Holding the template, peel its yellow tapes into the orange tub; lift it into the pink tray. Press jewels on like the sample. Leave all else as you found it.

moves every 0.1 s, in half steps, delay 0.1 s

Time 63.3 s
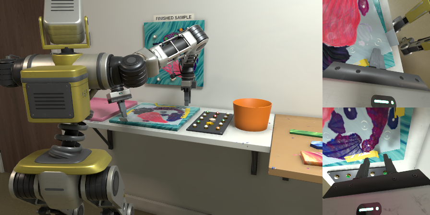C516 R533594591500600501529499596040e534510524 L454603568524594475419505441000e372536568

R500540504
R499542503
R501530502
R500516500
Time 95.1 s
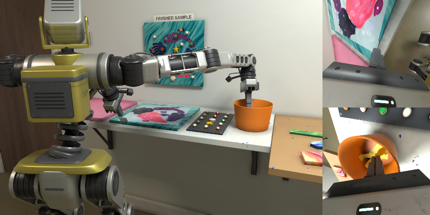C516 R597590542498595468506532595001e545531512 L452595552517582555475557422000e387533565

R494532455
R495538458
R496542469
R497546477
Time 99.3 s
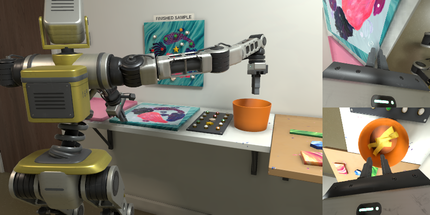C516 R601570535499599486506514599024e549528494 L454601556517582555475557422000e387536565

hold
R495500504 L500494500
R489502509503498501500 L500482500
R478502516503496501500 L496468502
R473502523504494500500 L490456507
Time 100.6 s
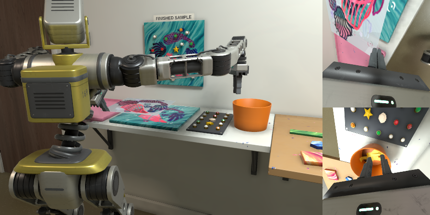C516 R583572549499600493494507600024e550530491 L428593570519582554472557423000e354528567

R458504533504490500500 L414500548
R458504535505490502500 L414498548500502500500
R459504532506492499500 L412500548500502500500
R464504528506492499500 L412500548502502499500
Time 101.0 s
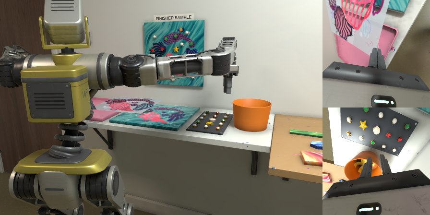C516 R574573557500600497486503599024e550530492 L410593580520582553471557423000e330526559

R473504523 L412498548502502499500
R479502518503496501500 L412498548502502499500e429498435
R488500512 L412500548502502499500
R495500504 L414500548502502499500
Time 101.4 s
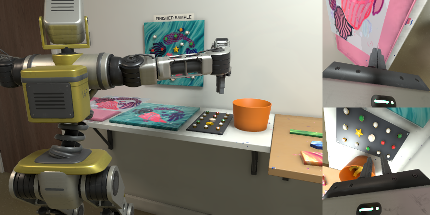C516 R568573562500600500482500598024e550530493 L391593590522582553469557424000e312526545

L414500548
L412500548502502499500
L422504542
L440512532502502499500
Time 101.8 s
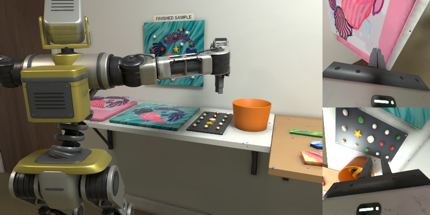C516 R567573562500600500482500598024e550530493 L373593600523582553467557425000e302527533

L463516520
hold
hold
hold
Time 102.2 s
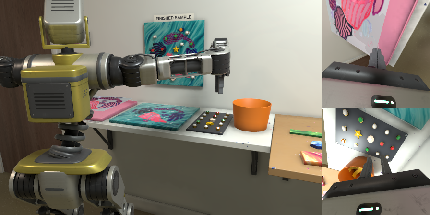C516 R567573562500600500482500598024e550530493 L364596605524582553467558425000e300529530

hold
L500514500e505496507
L500530500e507500510
L501534502e507506510
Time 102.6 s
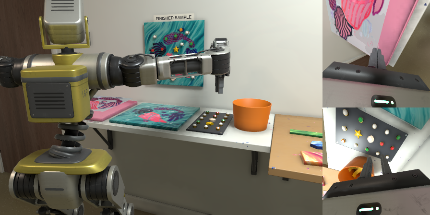C516 R567573562500600500482500598024e550529493 L364597605523582553466558425000e300529530

Re500496500 L500528500499502498500e504510505
R500498500500498500500 L500522500
L500518500
hold
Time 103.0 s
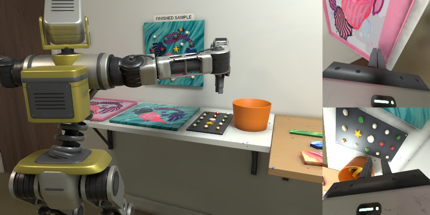C516 R567573562500600500481500598024e550529493 L364603605524582552466557425000e301530532

hold
hold
R500500500500500500506 L500500500500500500514
hold
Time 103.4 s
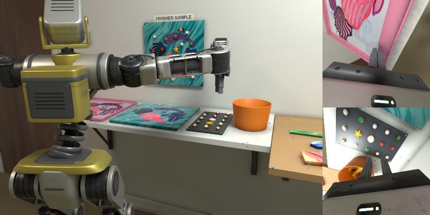C516 R567573562500600500481500598024e550529493 L364604605524582552466557425000e301530532

hold
hold
R501504502500502500500 L498498496
R499526507500510500500 L495482487
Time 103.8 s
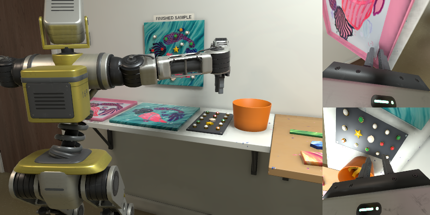C516 R567573562500600500481500598030e550529493 L364604605524582552466557425014e301530532

R495552513500518500500 L491464478
R492576521500526500500 L488450472
R491590525500532500500 L487442471
R493588525500526500500 L486426471
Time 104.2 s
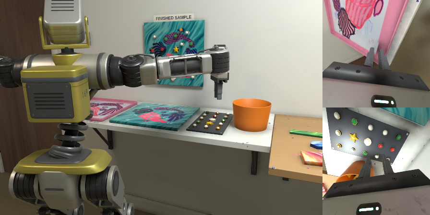C516 R566583565500600500493500600030e549530495 L362598601524582552466557426014e298530526

R495574519500518500500 L489414474
R497550512 L491424480
R498530505 L494444485
R500516500502500499500 L494470492
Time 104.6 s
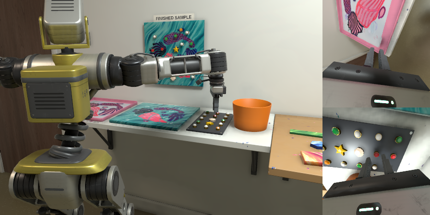C516 R565599569500600500507500600030e549532500 L360582596524582552466557426014e295529517

R500508500
L500500500
hold
hold
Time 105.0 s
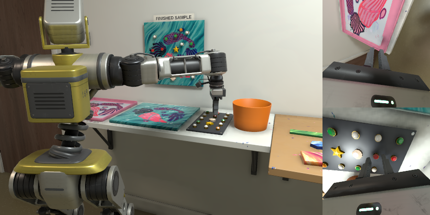C516 R565601569500600500507500600030e549532500 L359578595524582552466557425014e294529516

hold
hold
R499500498
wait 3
R500516500
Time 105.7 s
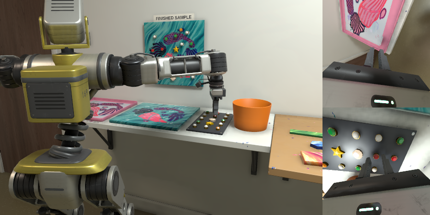C516 R565601569500600500507500600030e549532500 L359578595524582552466557425014e294529516

R498530501
R500524500
R500508500
hold
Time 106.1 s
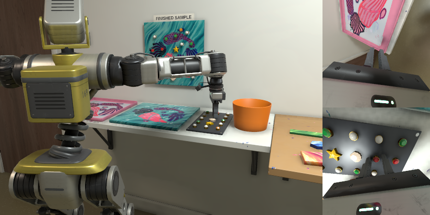C516 R565605569500600500507500600030e549533501 L359578595524582552466557425014e294529516

hold
R500500500500500500470
hold
hold
hold
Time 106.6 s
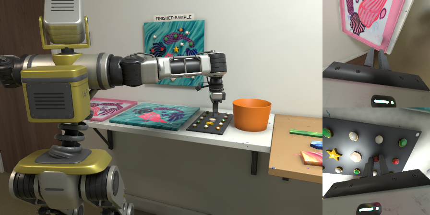C516 R565605569500600500507500600017e549533501 L359578595524582552466557425014e294529516

R500484500
R500458500
R479446507
R443454520e497480508
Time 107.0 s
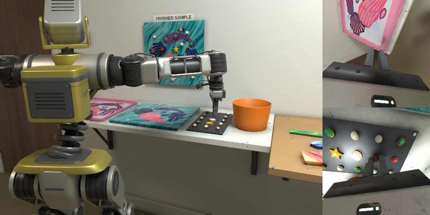C516 R565601569500600500507500600016e549532500 L359578595524582552466557425014e294529516

R414472532e494480522
R399486539
R395496538
R393498539
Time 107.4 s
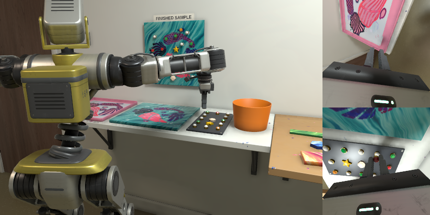C516 R546594576500600500507500600016e547529506 L359578595524582552466557425014e294529516

R393498539
R394498541
R393498539
R393498539e466482562
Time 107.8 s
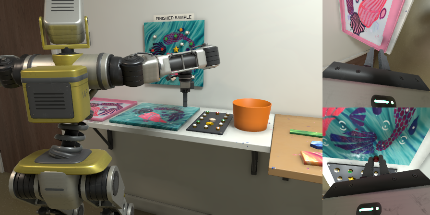C516 R526594583500600500507500600016e544527514 L359578595524582552466557425014e294529516

R393498539
R395498540
R395498540
R393498539
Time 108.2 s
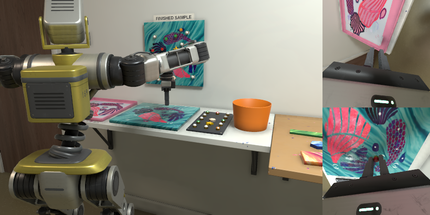C516 R504594591500600500507500600016e535524528 L359578595524582552466557425014e294529516

R393498539
R395498540e429494563
R403500537
R414500532
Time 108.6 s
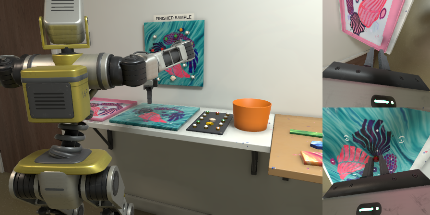C516 R478593601500600500507500600016e518523545 L359578595524582552466557425014e294529516

R440506521
R473514509
R496518502
R502514499
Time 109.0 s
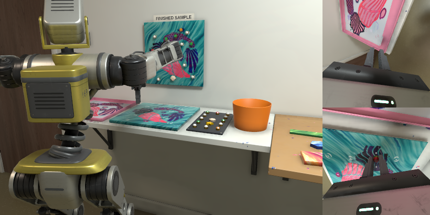C516 R468595604500600500507500600016e512525549 L359578595524582552466557425014e294529516

hold
R500502500
hold
hold
R498522501
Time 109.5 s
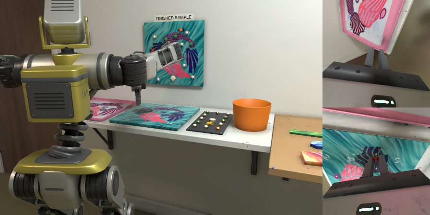C516 R468597604500600500507500600016e512525549 L359578595524582552466557425014e294529516

R498542501
R498542501
R498526501
R500512500
